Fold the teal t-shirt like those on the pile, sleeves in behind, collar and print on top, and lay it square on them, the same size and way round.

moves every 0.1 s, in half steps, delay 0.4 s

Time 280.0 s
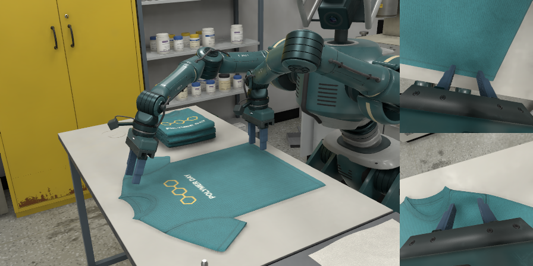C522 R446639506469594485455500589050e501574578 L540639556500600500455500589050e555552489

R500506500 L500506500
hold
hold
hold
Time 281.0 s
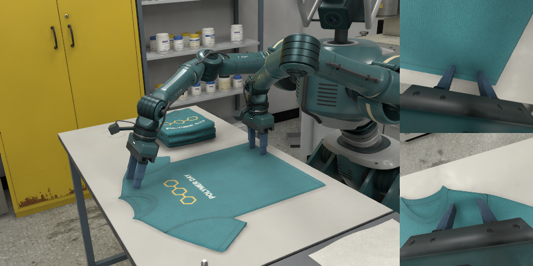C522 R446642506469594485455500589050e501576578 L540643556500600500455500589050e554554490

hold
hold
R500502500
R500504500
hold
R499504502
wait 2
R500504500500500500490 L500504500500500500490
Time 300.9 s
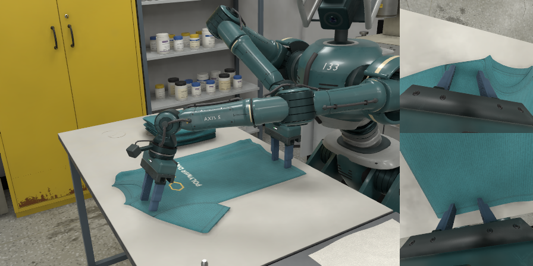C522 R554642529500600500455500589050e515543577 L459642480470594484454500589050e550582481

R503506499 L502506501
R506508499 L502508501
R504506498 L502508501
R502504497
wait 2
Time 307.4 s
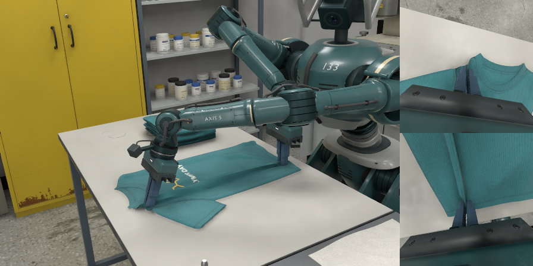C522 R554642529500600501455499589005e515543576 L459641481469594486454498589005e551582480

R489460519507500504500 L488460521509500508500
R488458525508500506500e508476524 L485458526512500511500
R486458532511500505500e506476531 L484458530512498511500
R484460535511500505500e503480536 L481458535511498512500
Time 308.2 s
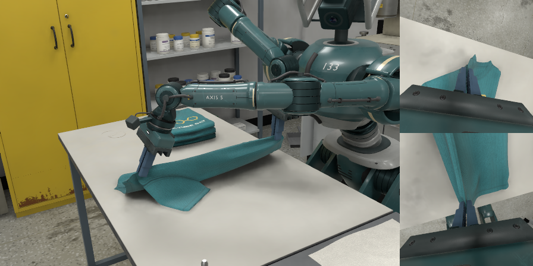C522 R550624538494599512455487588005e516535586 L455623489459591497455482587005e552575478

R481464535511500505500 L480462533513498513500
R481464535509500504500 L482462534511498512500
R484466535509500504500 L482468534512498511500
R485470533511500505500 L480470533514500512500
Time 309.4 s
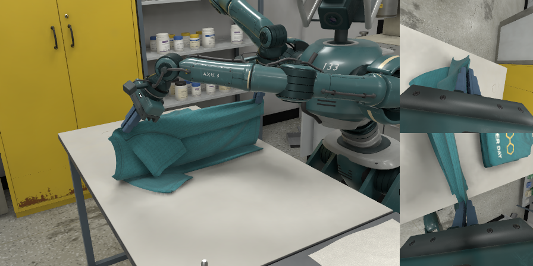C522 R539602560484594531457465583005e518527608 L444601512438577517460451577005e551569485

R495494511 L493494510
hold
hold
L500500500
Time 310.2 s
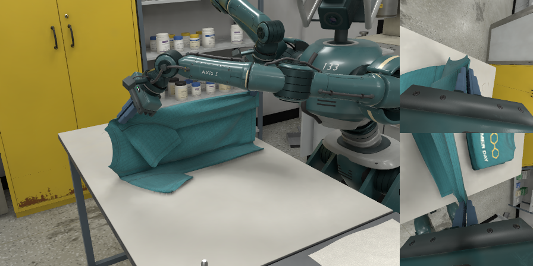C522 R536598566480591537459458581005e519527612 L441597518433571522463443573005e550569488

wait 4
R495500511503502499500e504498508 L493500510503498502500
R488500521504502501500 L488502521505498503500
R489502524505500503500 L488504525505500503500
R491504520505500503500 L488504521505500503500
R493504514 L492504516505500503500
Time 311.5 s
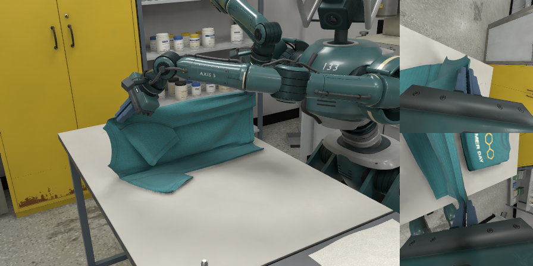C522 R533598570479589540460455580005e519527615 L438597522432569524464439571005e549570491

R499520502503500502500 L499520502
R503522495 L502522497499502497500
R506524487e502498472 L506524487
R509526480 L512526479499502497500
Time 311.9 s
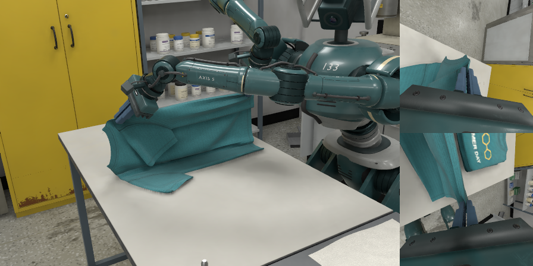C522 R532600572478587543461452578005e518528615 L437600524431567526465437569005e548572492

R515528471 L516530470498502496500e509502465
R519530465 L517530463498502496500
R520528463 L520528463498502496500
R520528463 L520530463499502494500
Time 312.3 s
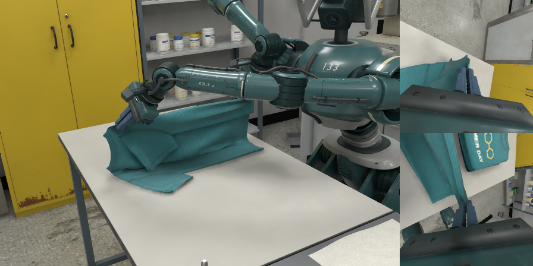C522 R533605571477587545461450577005e517528610 L438604524432568526465438570005e548575491

R519528465 L519530465
R516530465 L518530466498502496500
R515530467e511510452 L518530466498502496500
R516528470 L517528468499502494500
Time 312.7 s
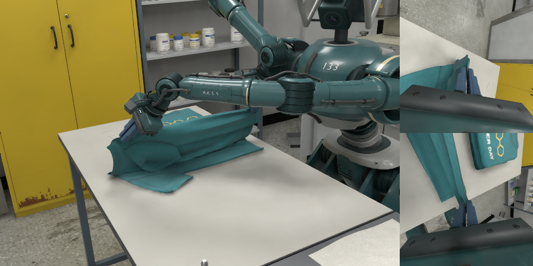C522 R537612564477586545461450577005e517529599 L442611516434571526464440571005e551576482

R517528471 L517530468499502494500
R516528470 L516530470498502496500
R514526468 L517528468498502496500
R516526470 L516524470498502496500
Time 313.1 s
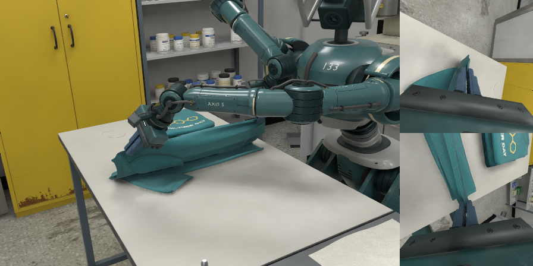C522 R540618556477587545461450577005e519532587 L445617508437573526463442573005e553579475

R516524472 L515522471499502497500
R513520473 L515520474499502497500
R512516475e504508483 L513516473499502494500e508500488
R513514477e516510472 L514514476
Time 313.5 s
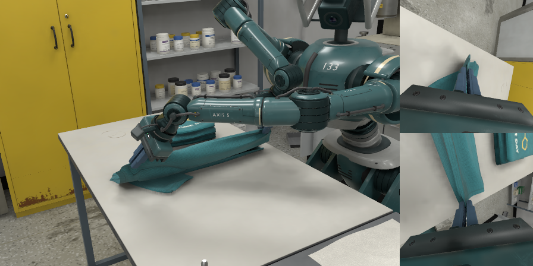C522 R544624550477587545461450577005e520536577 L449624501440575526462444574005e556582470

R513514477 L513512477498500496500
R511514476 L513514477498502496500
R510516478 L510514478498502496500
R511516481498500499500 L509516480
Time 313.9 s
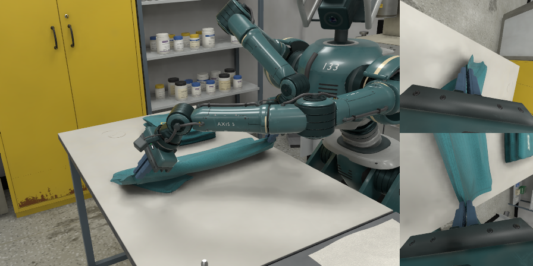C522 R547629544478587544461450577005e523539570 L452628495442577526462446575005e558583467

R510518482497500498500 L508518484499500497500
R507518486497500498500 L509518487498502496500
R506518487497500498500 L506516487498502496500
R505516489496500499500 L505516489498500496500
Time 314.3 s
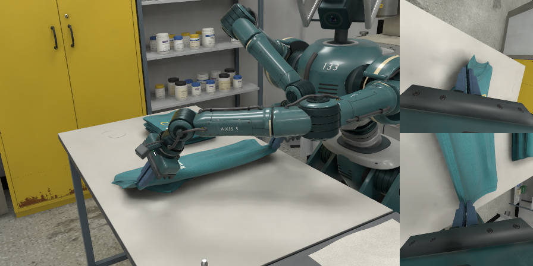C522 R549632539477587545461450577005e525542565 L455631490445579526461448576005e560584464

R504516491494500498500 L506516492498500496500
R504514493495500497500 L504516493498502496500
R503512495497500498500 L503514492498502496500
R502508497
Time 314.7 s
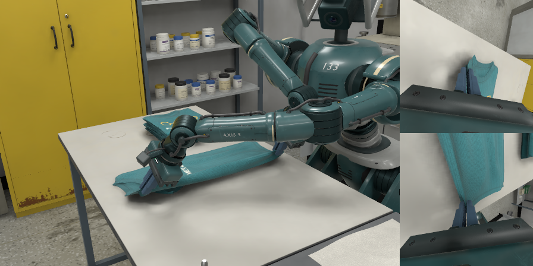C522 R551636535479588543460452578005e526545562 L456635487447581525461450577005e561586463

L500502500
hold
hold
hold
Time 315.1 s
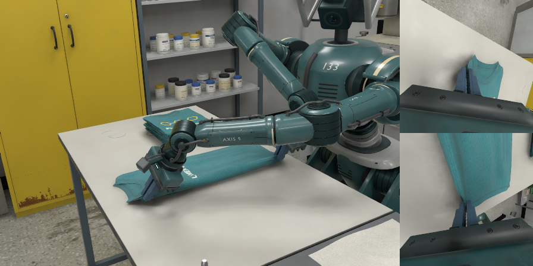C522 R552639534480590540460456580005e525547561 L457638485449583524460453579005e560587464

R500498500498500499540 L500498500498500499540
R500498500497500498540 L501498498497500498540
R501498498495500497540 L501498498497500498540
R501498498494500498540 L501496498497500498540
R501496498496500499540 L501494498496500499533
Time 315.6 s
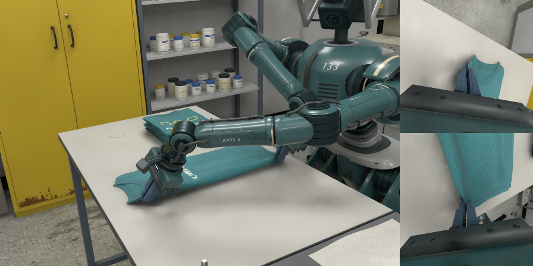C522 R552640533480590539460456580005e525547561 L457639485450583524460453579005e560587464

R501494498497500498500 L501494498
R501494496497500498500 L501494496498500499500
R501492496497500498500 L501490496497500498500
R502484497493500496500e498484518 L503482495495500497500
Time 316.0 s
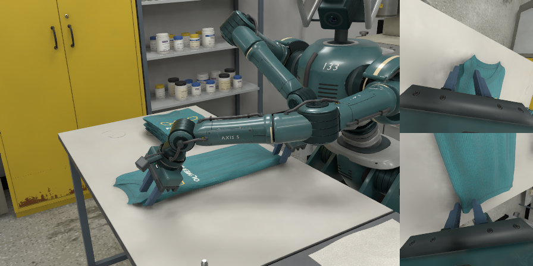C522 R552639533482591536459459582031e524546562 L458638485451584522459455580039e559586465

R502474497487500494500 L506472494493500493500
R502462494486500493500 L509462494491500492500
R500454493487500494500 L512452493493502493500
R501452496487500494500 L514452493493502493500e501462503
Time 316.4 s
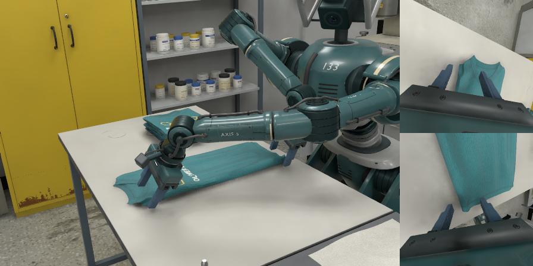C522 R553638532483593534458462583062e523545564 L458636484451585520459458581063e559585465

R499454497487500494500 L515454496493502493500
R497458498490510493500 L514458500490514493500
R493464500494518494500 L514464500490526493500
R489464502493522496500 L517466500492530494500
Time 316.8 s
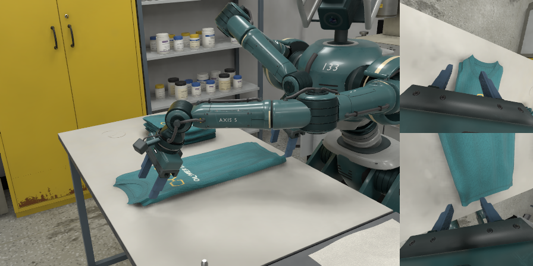C522 R553630531487596524457473586062e521540571 L460628482456588515458465583063e559580466

R484464506493524496500 L521466502491530496500
R480466508494524494500 L522466503491530496500
R476468510496522495500 L523468506492530494500
R472468513495522497500e493488546 L527468506490530493500
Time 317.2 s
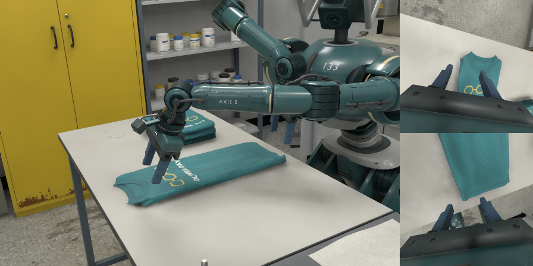C522 R552620531493598518462481590062e518537580 L463619482462592513465473590063e559573467

R468468515493522496500e492488550 L530470509490530493500
R464470517493524496500 L534468511492530494500
R461470519495524497500 L535470512491530496500
R457470521496522495500 L537472513489530495500
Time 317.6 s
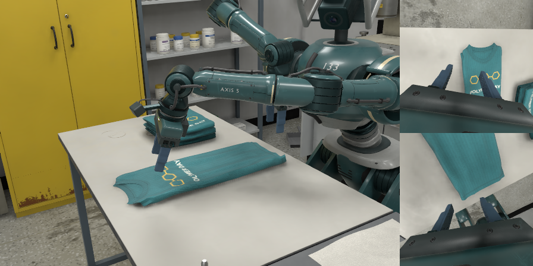C522 R548613532500599514478487597062e515535589 L468612482468594515486480597063e560570466

R454470522494522494500 L538472516490532493500e512476496
R450472527493522496500 L539474517492532494500e514476493
R448474527495522497500 L541474518492530494500e516480491
R445474528495522497500 L544476520492530494500e517482490
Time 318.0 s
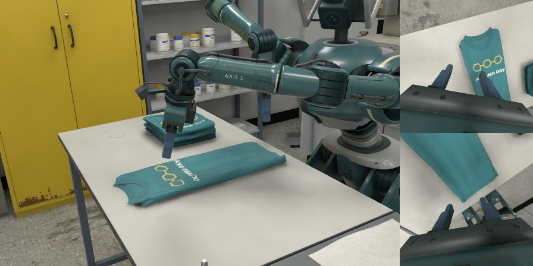C522 R540606536505600508495492600062e513533601 L475605484475596514509488599063e563565464

R443476531495522497500 L546478521492530494500
R439478533493524496500 L548478522490530493500
R442480533495522497500e500512550 L545480523492528494500
R462488520497512498500e503504528 L527490513495518497500
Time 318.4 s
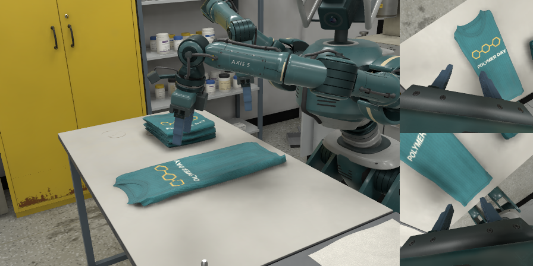C522 R529599542510599503512496599062e511535614 L484599488482598512532495595063e566561463

R488496507500504500500
L501500498
L500500500
R497502498500502500500 L501504503500500500500
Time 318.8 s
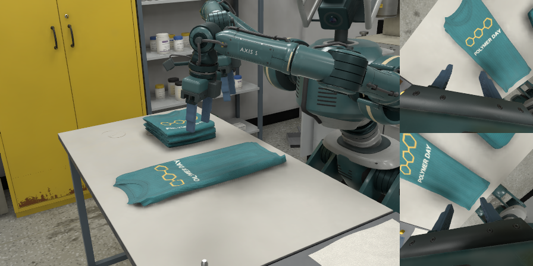C522 R516594549513599496530500596062e510538627 L494594492488599508552500585063e570557460

R477520492498512496500 L504522515498508499500
R457540485494522494500 L511540527498514499500
R450548485494526494500 L512548532497518498500
R454548486494528494500 L511548529498518496500
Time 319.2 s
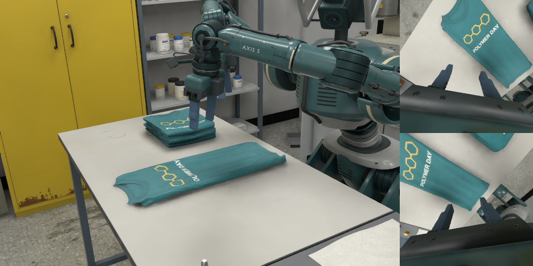C522 R514594550513599496531500595062e510538628 L496594493488599508555500584063e570557460

R457546485494528494500 L511546527499518497500
R458546486494528494500 L511546527498518499500e496512499
R463546487494528494500e489518498 L510546524497518498500
R466544486494528494500 L510544524497518498500
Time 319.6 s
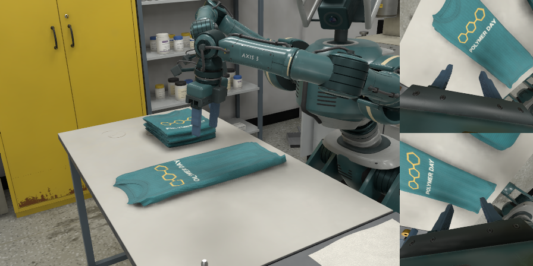C522 R507601547516598491544501590062e507542627 L498601498490599507562501578063e569560459

R469544489494526494500 L508544520499518497500
R472544491494528494500 L508544517499518497500
R477542492494528494500 L506544516497518498500
R480542491494528494500 L504542515497518498500
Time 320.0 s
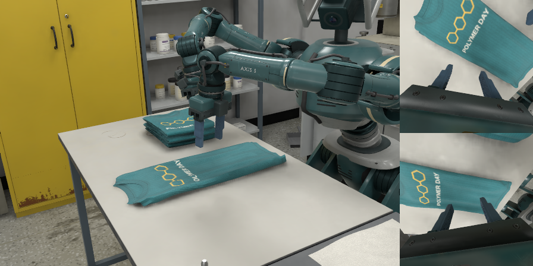C522 R498611544518597483563502578062e504548627 L500611503493600506572501569063e568563459

R483542493493528496500 L502542511497518498500
R486542493493526496500 L503542507497518498500
R490542493495516497500e494514498 L503542507498512499500
R492544494497508498500e493514493 L501544506500506500500
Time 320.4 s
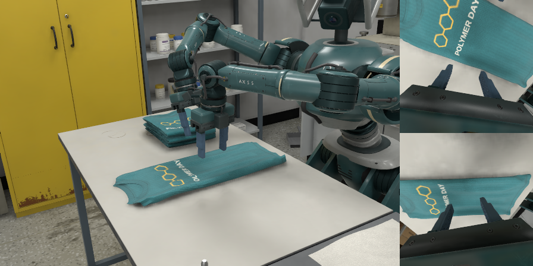C522 R491621542519595476578501563062e501552626 L502621507495600506581500558063e566568460

R494540494498504499500 L499540504500504500500
R497536498498504499500e491524499 L501536503500504500500
R498528499e492526504 L500530500
R500522500e493522503 L500524500
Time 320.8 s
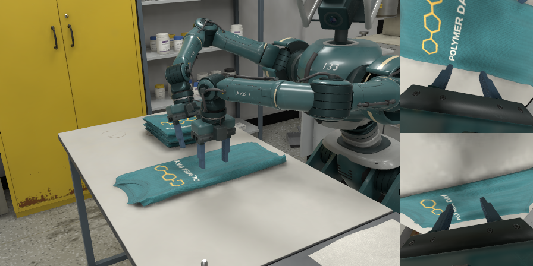C522 R488631541517593468588500548062e500557627 L503630509497600504588500548063e564573461

R498518499 L500518500
R500516500 L500516500
R500512500 L500514500
R500510500 L500510500
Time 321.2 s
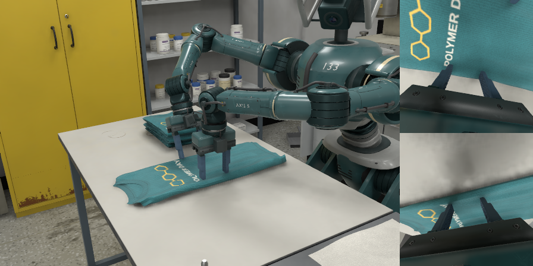C522 R487639540517593467589500546062e498561626 L503639510498600504589500546063e563577461

hold
hold
hold
hold
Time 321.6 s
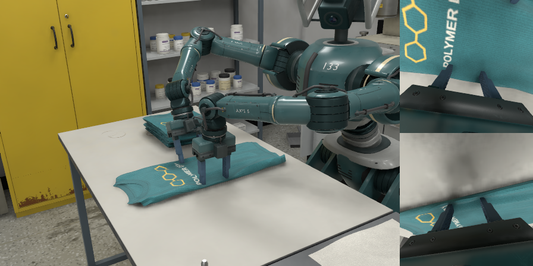C522 R487642540517593466589500546062e497564626 L502642510497600504589500546063e563579461

R500504500500500500490 L500504500500500500490
R500504500500500500490 L500504500500500500490
R502504501501500498490 L500504500501500498490
R502502501501500498490 L501504498501500498490e499494502
R500504500503500499490 L500504500500500500490
R500504500502500501490 L500504500500500500490
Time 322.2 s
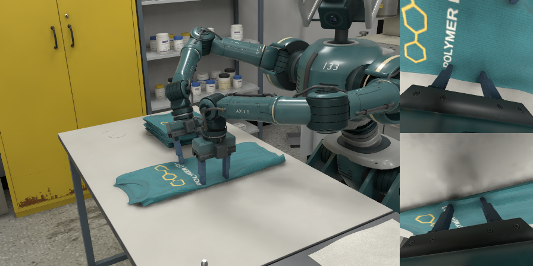C522 R487642539517593466589500545059e497564626 L502642510497600504589500546062e563579461

R500502500500500500490 L500504500500500500490
R501502503500500500490 L500504500500500500490
R501504503501500498490 L500504500500500500490
R500504500501500498490 L501506498500500500490
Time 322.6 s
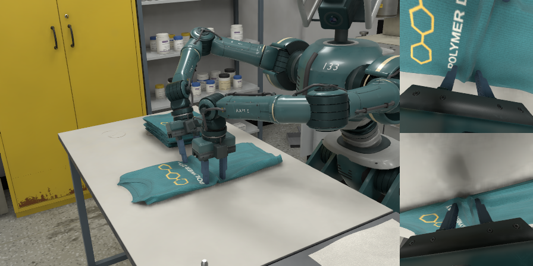C522 R487642539517593467589500545040e497564626 L502642510498600504589500546042e563578461

R500504500500500500490 L501506498500500500490
R502504501500500500493 L500504500501500498492
R500504500501500498494 L500504500501500498493
R500504500
